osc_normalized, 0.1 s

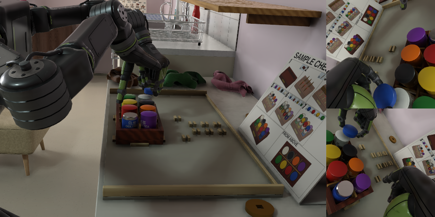R 413 -146 938, 0 -1 -100, 82 57 -1, 70, tips 15 -11 123, 15 105 124, 7 44 73, -10 40 65, -22 40 58. L 469 76 895, -1 0 -100, -70 71 1, 26, tips 15 -18 124, 15 -73 125, 7 -45 63, -10 -42 56, -22 -42 51. Base. Camera 347 -1031 1208, 14 94 -32, 99 -12 6

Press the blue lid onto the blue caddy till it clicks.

[0.019, -0.127, 0.042, 0.002, -0.001, -0.044, -0.48, 0.000, 0.000, 0.000, 0.000, 0.000, 0.000, 0.000, 0.000, 0.000, 0.000, 0.000, 0.000, 0.006, -0.001, 0.007, -0.070, -0.149, 0.009, 0.000, 0.000, 0.000, 0.78, 0.000, 0.000, 0.000, 0.000, 0.000, 0.000, 0.000, 0.000, 0.000, 0.000, 0.000, 0.000, 0.000, 0.000, 0.000, 0.000, 0.000, 0.000]
